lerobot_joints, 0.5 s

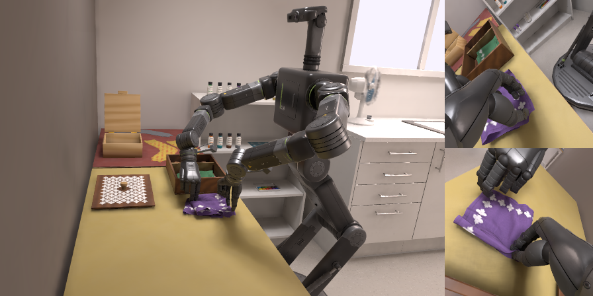R joints 69 11 -97 70 98 -41 -41, 452 87 20, 0 0 -100, 1 100 0, 0, tips 13 38 126, 23 49 125, 5 51 126, -10 43 56, -22 42 51. L joints 74 60 -108 109 107 -39 -63, 330 187 33, 0 0 -100, 7 100 0, 26, tips 15 -26 125, 24 -67 125, 6 -68 125, -10 -40 66, -21 -39 60. Torso joints 349. Base. Camera 704 1311 587, -26 -92 -28, -96 25 7
{"right_j1.pos": 69.2, "right_j2.pos": 11.0, "right_j3.pos": -96.8, "right_j4.pos": 69.8, "right_j5.pos": 97.8, "right_j6.pos": -41.4, "right_j7.pos": -41.0, "right_grip.pos": 0, "right_thumb_x.pos": 13.1, "right_thumb_y.pos": 37.9, "right_thumb_z.pos": 125.6, "right_index_x.pos": 23.3, "right_index_y.pos": 48.9, "right_index_z.pos": 125.3, "right_middle_x.pos": 4.8, "right_middle_y.pos": 51.1, "right_middle_z.pos": 125.6, "right_ring_x.pos": -10.0, "right_ring_y.pos": 43.2, "right_ring_z.pos": 55.8, "right_little_x.pos": -21.8, "right_little_y.pos": 41.6, "right_little_z.pos": 51.0, "left_j1.pos": 74.3, "left_j2.pos": 59.8, "left_j3.pos": -108.2, "left_j4.pos": 109.1, "left_j5.pos": 106.6, "left_j6.pos": -38.5, "left_j7.pos": -62.7, "left_grip.pos": 27, "left_thumb_x.pos": 14.9, "left_thumb_y.pos": -26.1, "left_thumb_z.pos": 124.8, "left_index_x.pos": 23.7, "left_index_y.pos": -67.1, "left_index_z.pos": 125.5, "left_middle_x.pos": 6.1, "left_middle_y.pos": -67.6, "left_middle_z.pos": 125.1, "left_ring_x.pos": -9.8, "left_ring_y.pos": -40.1, "left_ring_z.pos": 66.1, "left_little_x.pos": -21.1, "left_little_y.pos": -38.7, "left_little_z.pos": 60.0, "t1.pos": 348.8, "forward.pos": 0.0, "left.pos": 0.0, "turn_left.pos": 0.0}

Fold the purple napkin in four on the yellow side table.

{"right_j1.pos": 69.1, "right_j2.pos": 11.0, "right_j3.pos": -96.8, "right_j4.pos": 69.7, "right_j5.pos": 97.8, "right_j6.pos": -41.4, "right_j7.pos": -41.0, "right_grip.pos": 0, "right_thumb_x.pos": 17.1, "right_thumb_y.pos": 61.2, "right_thumb_z.pos": 117.0, "right_index_x.pos": 20.2, "right_index_y.pos": 38.2, "right_index_z.pos": 120.9, "right_middle_x.pos": 5.0, "right_middle_y.pos": 43.0, "right_middle_z.pos": 121.4, "right_ring_x.pos": -10.1, "right_ring_y.pos": 43.5, "right_ring_z.pos": 55.6, "right_little_x.pos": -21.1, "right_little_y.pos": 40.7, "right_little_z.pos": 51.8, "left_j1.pos": 74.3, "left_j2.pos": 59.4, "left_j3.pos": -108.2, "left_j4.pos": 109.0, "left_j5.pos": 106.4, "left_j6.pos": -38.4, "left_j7.pos": -62.3, "left_grip.pos": 28, "left_thumb_x.pos": 15.2, "left_thumb_y.pos": -25.5, "left_thumb_z.pos": 124.4, "left_index_x.pos": 23.6, "left_index_y.pos": -67.7, "left_index_z.pos": 125.7, "left_middle_x.pos": 6.8, "left_middle_y.pos": -68.2, "left_middle_z.pos": 125.3, "left_ring_x.pos": -9.8, "left_ring_y.pos": -40.1, "left_ring_z.pos": 65.9, "left_little_x.pos": -21.2, "left_little_y.pos": -39.2, "left_little_z.pos": 59.5, "t1.pos": 348.8, "forward.pos": -0.1, "left.pos": -0.1, "turn_left.pos": 0.0}
